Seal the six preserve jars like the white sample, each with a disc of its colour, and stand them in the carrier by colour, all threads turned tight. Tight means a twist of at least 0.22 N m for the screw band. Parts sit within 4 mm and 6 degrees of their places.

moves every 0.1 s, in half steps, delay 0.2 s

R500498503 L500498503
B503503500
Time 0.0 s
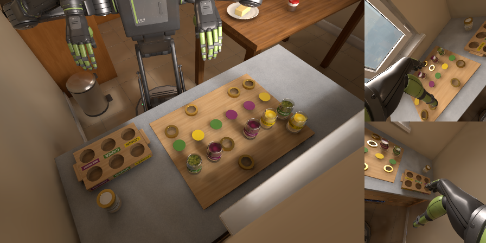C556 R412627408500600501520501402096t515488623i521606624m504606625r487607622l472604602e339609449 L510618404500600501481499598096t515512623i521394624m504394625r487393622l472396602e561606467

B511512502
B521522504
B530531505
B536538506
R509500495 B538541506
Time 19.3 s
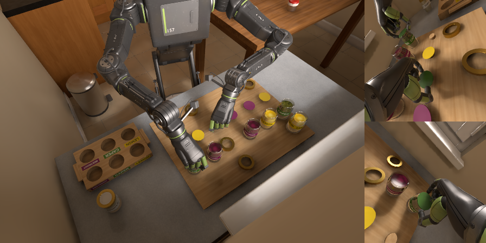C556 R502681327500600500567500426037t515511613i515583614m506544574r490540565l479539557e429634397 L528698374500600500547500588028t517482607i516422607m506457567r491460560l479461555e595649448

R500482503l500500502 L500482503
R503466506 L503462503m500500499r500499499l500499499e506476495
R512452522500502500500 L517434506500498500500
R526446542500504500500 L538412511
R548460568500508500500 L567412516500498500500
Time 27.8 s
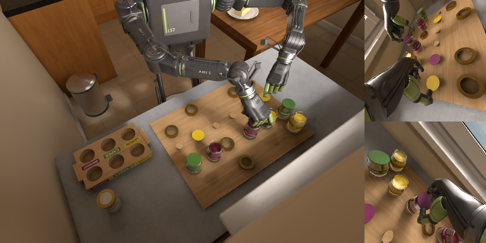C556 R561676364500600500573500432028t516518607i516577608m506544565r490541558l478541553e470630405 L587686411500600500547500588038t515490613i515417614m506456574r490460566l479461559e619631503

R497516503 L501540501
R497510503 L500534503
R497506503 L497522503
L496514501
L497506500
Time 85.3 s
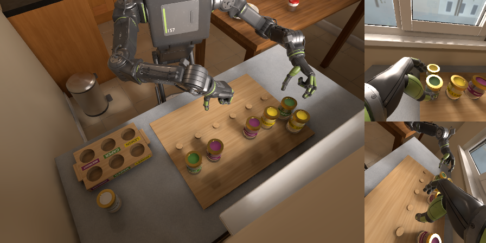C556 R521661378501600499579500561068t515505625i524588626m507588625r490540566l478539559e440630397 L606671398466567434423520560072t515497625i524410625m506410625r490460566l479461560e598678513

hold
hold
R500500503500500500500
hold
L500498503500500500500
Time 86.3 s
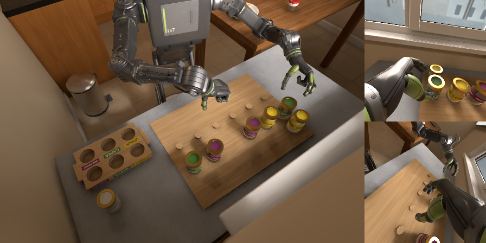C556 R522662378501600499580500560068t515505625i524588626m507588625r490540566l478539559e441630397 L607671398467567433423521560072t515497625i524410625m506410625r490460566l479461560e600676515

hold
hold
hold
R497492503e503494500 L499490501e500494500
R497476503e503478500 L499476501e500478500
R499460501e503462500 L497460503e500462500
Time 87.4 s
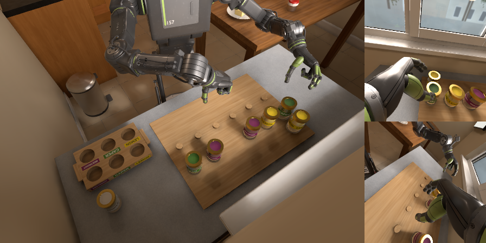C556 R522649378501600499580500560068t515505625i524588626m507588625r490540566l478539559e441618397 L607658398467567433423521560072t515497625i524410625m506410625r490460566l479461560e601663514

R497494503
hold
hold
hold
R486490505500490500500 L497504506499496501500
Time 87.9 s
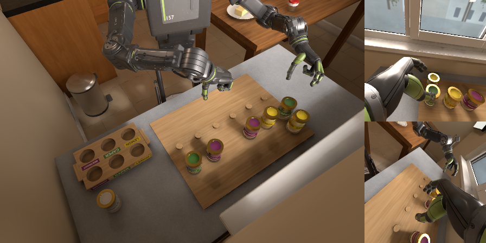C556 R522647378501600499580500560068t515505625i524588626m507588625r490540566l478539559e440615397 L607656398467567434423521560072t515497625i524410625m506410625r490460566l479461560e600660515

R469486510500478500500 L495518510497490508500
R449498518500458500500 L492552515492476518500
R430516525500438500500 L491584520489464527500
R424528528500424503500 L489600521488458531500
R427532528500420503500e492490500 L492596518488458531500
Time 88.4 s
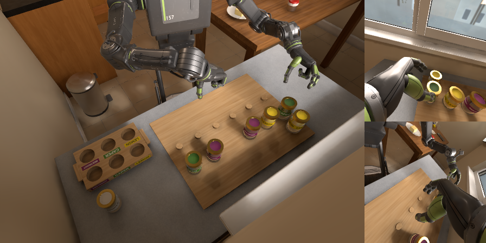C556 R512647381501600499558500582068t515505625i524588626m507588625r490540566l478539559e438617397 L607667401471559425412513545072t515497625i524410625m506410625r490460566l479461560e586673517

R429536526501420501500e482468498 L493574513492470521500
R429536526501426501500e476464498 L494544508495484510500
R444530522501446501500e477470499 L497518506
R460522516501468501500e482480498 L500504503
R477512508500486503500e492492500
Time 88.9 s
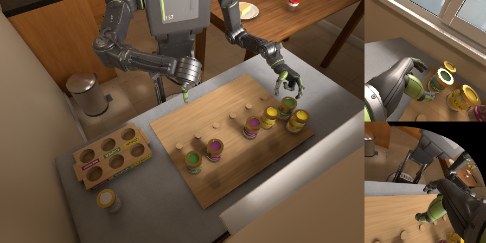C556 R493656388501600500494500600068t515505625i524588626m507588625r490540566l478539559e432611396 L606684403481550415403500523072t515497625i524410625m506410625r490460566l479461560e563684517

hold
hold
hold
hold
R511496506e511488500 L495500494e501502499
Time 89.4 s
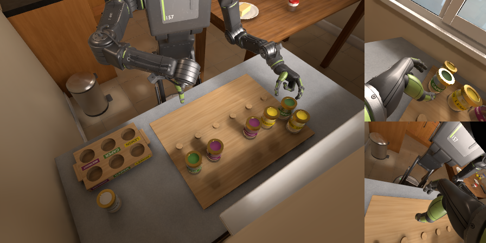C556 R491658389500600500488500599068t515505625i524588626m507588625r490540566l478539559e431610396 L606684403481550416403500523072t515497625i524410625m506410625r490460566l479461560e563684517

R525498509e525480501 L491506484e493506481
R548512513e545494501 L487512474e485512470
R562528513e559512502 L484516466e483512464
R552530514 L486518461e486510461
R531520509 L487518463e488506464
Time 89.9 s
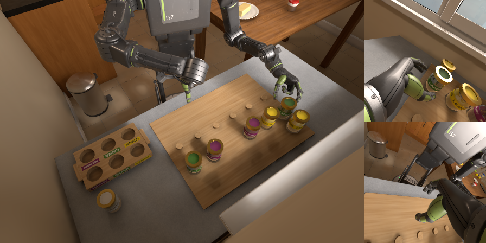C556 R500661391499600500488500599068t515505625i524588626m507588625r490540566l478539559e440609397 L603687398481550416403500523072t515497625i524410625m506410625r490460566l479461560e561686512

R513510505 L488514470
R503502503 L491510479t500495500i500506500m500506500
L493508487t500489500i500512500m500512500
L495504491t500489500i500512500m500512500
Lt500490500m500511500
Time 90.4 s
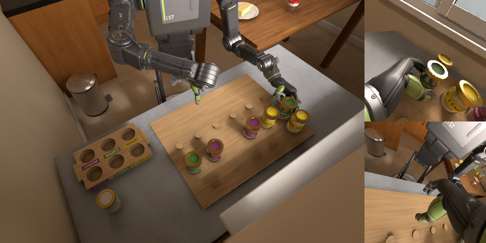C556 R505665392499600500488500599068t515505625i524588626m507588625r490540566l478539559e445611397 L601692390480550416403500523061t515492625i524416626m506416626r490460566l479461560e558687505

R497498503 L497498500t500499500i499500500m500501500
Lt500493500i499502500m500502499r500499498l500500498
Lt500486498i499505499m500505498r500500497l500500497
Lt501485498i499507499m500507498r500500497l501500497
L497496500t501484498i499509499m500510498r500500497l501499497
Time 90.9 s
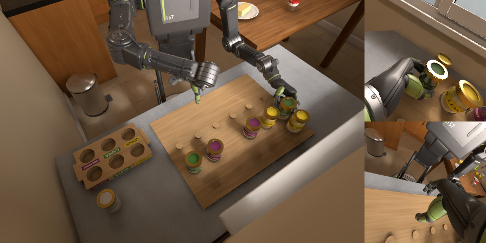C556 R505664392500600500488500599068t515505625i524588626m507588625r490540566l478539559e445611397 L601692389481550416403500523053t515487625i524419626m506419625r490460564l479461558e558687504

L496484507500502500500i500510499r500500497
L488472514500506500500r500500497l500500498
L461462523500518500500t502484498i500509499r500500497l500500498
L428460529500530500500
L400470525499544499500i499508499r500499497l500499498
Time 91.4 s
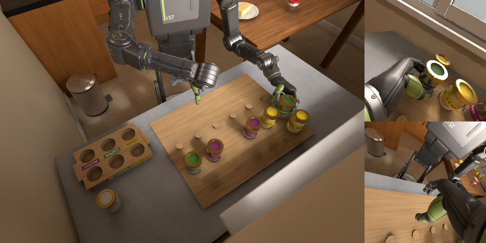C556 R505665392499600500488500599068t515505625i524588626m507588625r490540566l478539559e444611397 L597688392475550417404500529052t514487625i524421625m506420625r490460560l479460554e561686508

L384482514497558500500e582460546
L375492502499568501500e611444524
L373498496500574500500r499499499l500499499
L373502494500578500500
L374504492500578500500
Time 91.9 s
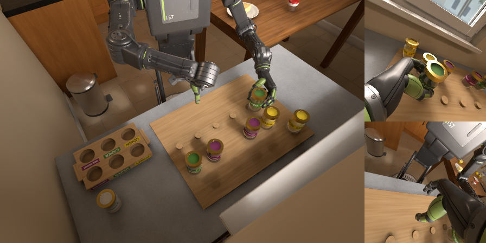C556 R505664392500600500488500599068t515505625i524588626m507588625r490540566l478539559e445611397 L564684395435550443434500575052t514487625i524421625m506420625r490459557l479459552e584675516

L379508488500576500500t503483498r500499499e564450401
L380508487499572499500e510492391
L373508485497570500500
L370508485497564500500
L379510485497552500500
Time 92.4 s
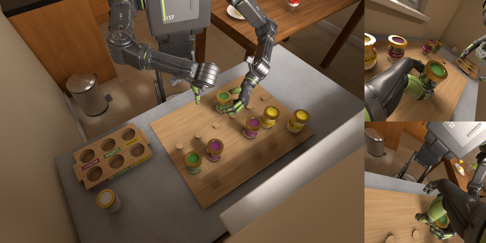C556 R505665392499600500488500599068t515505625i524588626m507588625r490540566l478539559e444611397 L530688394413550498498499600052t515487625i524421625m506421625r490458556l478459551e595667491

L397512487499538499500
L429514492500524500500
L463512499500510500500
L487508501
hold
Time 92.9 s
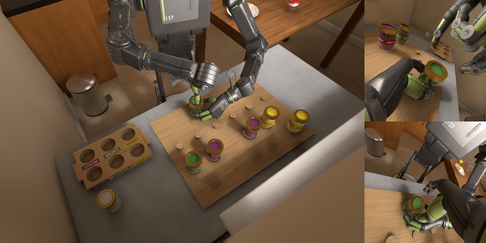C556 R505665392500600500488500599068t515505625i524588626m507588625r490540566l478539559e444611397 L507692392417549525529500596052t516488625i524421625m506421625r490458556l478459551e582672473

hold
hold
Lt499483498m500508499r500499499
L497504503
hold
hold
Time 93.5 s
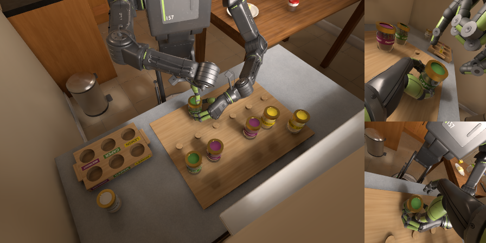C556 R505664392500600500488500599068t515505625i524588626m507588625r490540566l478539559e444611397 L507692392417550525529500596052t517488625i524421625m506421625r490457556l478459551e581672473

R496512501
R496526501
R497536503
R497538503
R496534501
R496528501t500505500i500495500m500494500
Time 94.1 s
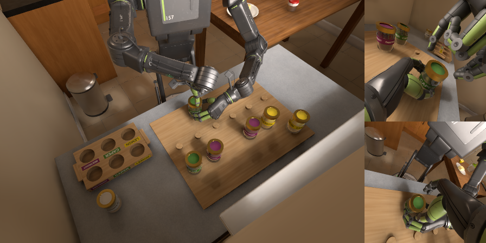C556 R505671392499600500488500599068t515505625i524588626m507588625r490540566l478539559e445615397 L507692392417550525529500596052t517488625i524421625m506421625r490457556l478459551e581672473

R497518503t500511500i500489500m500488500
R499510501t500511500i500489500m500488500
Rt500504500i500500499m500499500 Lt498483498
R497502500t500503499i499499499m500499499r500500499
Rt500510499i499496500m500495499r500500497l501501498
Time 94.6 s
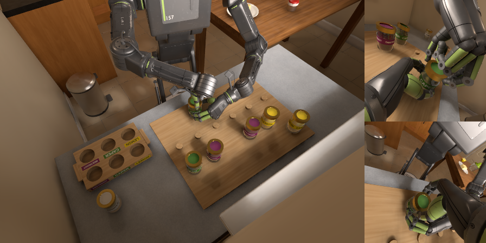C556 R505677393500600500488500599054t515512625i524581626m507581626r490540566l478539559e445618398 L507692392417550525529500596052t517488625i524421625m506421625r490457556l478459551e581672473

Rt501514498i499492500m499492498
Rr500500497l501501497
R497500500500506500500t501515498i500490499m500490498r500500497e497496500
R497500500500542500500l500500498e466498496
R497500500499582499500m500490499r500500497l500500498
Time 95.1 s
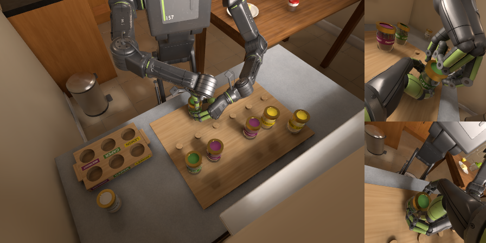C556 R505677393499600500489500599053t515513624i524582625m506581625r490540562l479540556e445617398 L506692392417550525529500596052t516488625i524421625m506421625r490457556l478459551e581672472

R497500500500600497500l500500498e402506499
R496500498500602497500r500501497l500501498
R499500499500602500500e405490510
R499500499500602500500t500516498r500501498l500501498
R499500499500592497500e432470512
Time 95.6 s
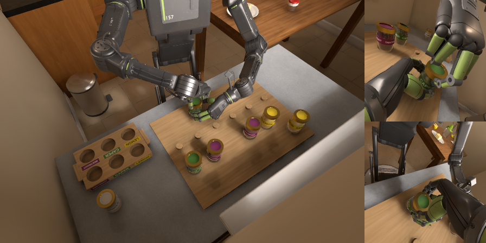C556 R505677392499600500562500578053t515513624i525581625m507581625r490541558l478541553e422617398 L506692392417550525529500596052t516488625i524421625m506421625r490457556l478459551e581672473

R499500499500582497500e452452510
R500500500499574499500r500501499l500501499 Lt497483498
R500500500499564499500
R499500501500558500500
R499500501500554500500e497476503
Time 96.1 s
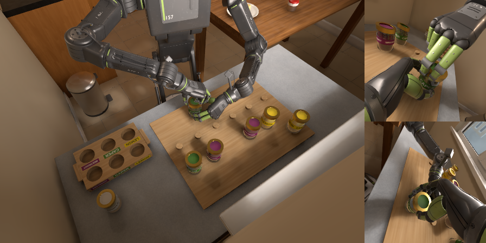C556 R505677392500600500600500510053t515512624i525580625m506579625r490542557l478542551e410605400 L506692392417550525529500596052t516488625i524421625m506421625r490457556l478459551e581672472

R500500503500558500500e490524501
R499500501500568500500
R497500500500574500500
R500500500500584500500
R500500500500596500500
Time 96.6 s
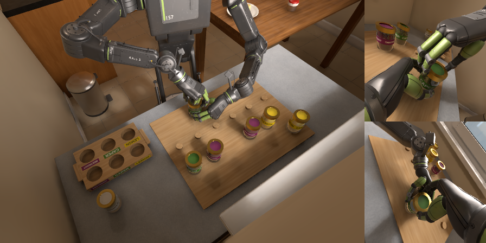C556 R504677392499600500588501453053t514512624i525579625m506580625r490542556l478542551e409608400 L506692392417550525529500596052t516488625i524421625m506421625r490457556l478459551e581672472

R500500500500602500500t503517498i498493499m500492498r499501499
R500500500500604500500
R499500501499602501500e592526490
R499500501500602503500e598518496
R500500503501602501500e602484500
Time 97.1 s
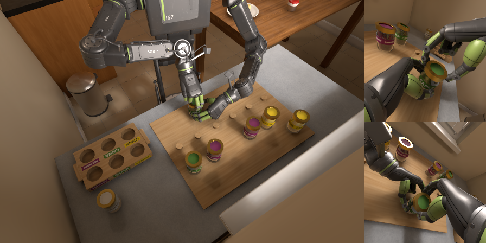C556 R504678392501600501517501401053t514511624i523579625m506579625r490543556l478542551e428617397 L506692392417550525529500596052t515488625i524421625m506421625r490457556l478459551e581672472

R500502503501604501500e600452504
R500500503500604503500e593446511 Le500500500
R500500503501600501500t504515499i500495500m500494499e577454515
R500500503501580501500t502506500i500498500m500497500e559458516
R500500503501556501500t500499500i500501500m500501500e539474512
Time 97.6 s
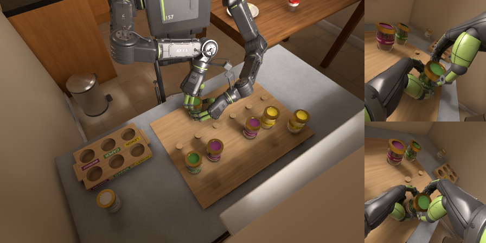C556 R504678392501600499429500430053t513511624i523579625m506579625r489543556l478542551e452607399 L506692392417550525529500596052t515487625i524421625m506421625r490457556l478459551e581671472

R500500503503532500500t500497500i500502500m500502500
R498498504t500495500i500504500m500504500
Rt501493500i500508500m500507500r500499504l501498502
Rt502496500m500507500l500499502
Rt502499500i500504500m500504500r500498507l500499504
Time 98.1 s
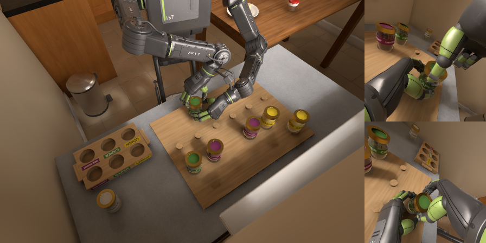C556 R505678392500600500409500460061t513507624i524583625m506584625r489543556l478542551e457604400 L506692392417549525529500596052t515488625i524421625m506421625r490457556l478459551e582672472

R499498501500498500500l500499503 Lt499481497i500508499m499509498
R499498501500464500500m500499500r500501503l501498504 Lt500471494i499514499m499514497r500500501
R497498500500424500500r500500502l501499504 Lt501466492i499516498m499517496
R496498501499402499500r500500502l501499503e455462493 Lt501465491i498518497m499518495
R496496501499398499500 Lr500500499
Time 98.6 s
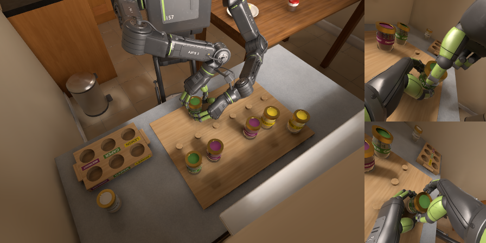C556 R505678392500600500418500443069t515505624i524589625m506589625r490541563l478539557e454602400 L506692392417549525529500596051t516487624i525421626m506421625r490457556l478458551e582672472

R497496500499398501500r500499501l500500501
R499498501500398500500e421490492
R499498501500398500500
R497498500499398499500
R497498500499400499500
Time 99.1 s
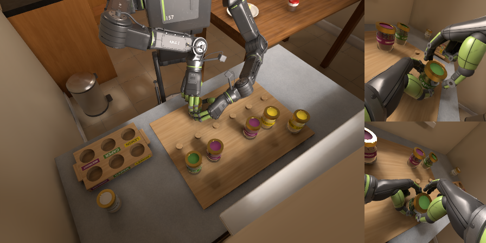C556 R505678392499600501502501400068t515505624i524589625m506588625r490540566l478539559e435596398 L506692392417550525529500596051t516486624i524421626m505421625r490457556l478459551e582672472

R499498501500398500500e420484512
R500498500500402500500e449468516
R500500500501406499500 Lt500466492i499517497
R500498500501426499500
R500494497500460497500
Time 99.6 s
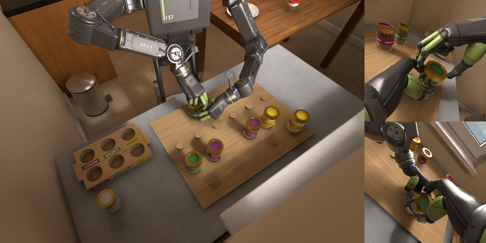C556 R505678393499600500583501445068t515505624i524589625m506588625r490540566l478539559e419588401 L506692392417550525529500596051t516487624i524421626m505421625r490457556l478459551e582672472

R501496499501478499500e531460509
R499498501501484499500
R497498503500484500500e538464511 Lt500467492i498516497m500516496
R499498501500482500500e534472509
R504498499499484499500
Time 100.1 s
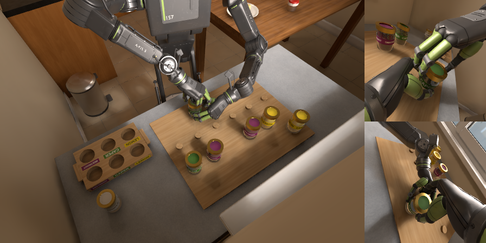C556 R505678392500600500597500476068t515505624i524589625m506588625r490540566l478539559e426577404 L506692392417549525529500596051t516487624i525421626m505421625r490457556l478459551e582672472

R500500500499484499500e450560482
R494500503500482500500
R494498500500482500500e455564487
R499498501500482500500
R499498501499478501500e473558492
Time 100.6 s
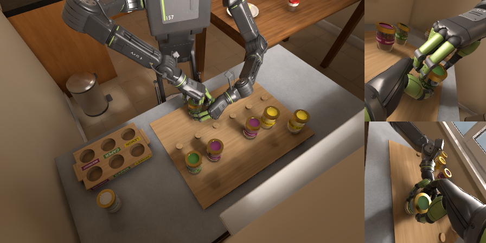C556 R505678392500600500600500492069t515505624i524589625m506588625r490540566l478539559e418588401 L506692392417550525529500596051t515487624i525421625m506421625r490457556l478459551e582672472

R499498501499460501500e475588491
R499500501500442500500e479610492
R496500501500428500500e507604493
R497498500500414500500
R500500503500404500500
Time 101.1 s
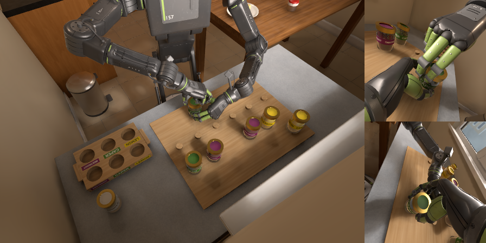C556 R505678392500600500595500531069t515505624i524589625m506588625r490540566l478539559e413611399 L506692392417550525529500596051t515487624i525421625m506421625r490457556l478459551e582671472

R501498504500398500500
R500498503499396501500e599508492
R500498503499398501500
R500496503499404501500t500509500i500492500m500493500e596492503
R499498501499432501500t500514500i500487500m500488500
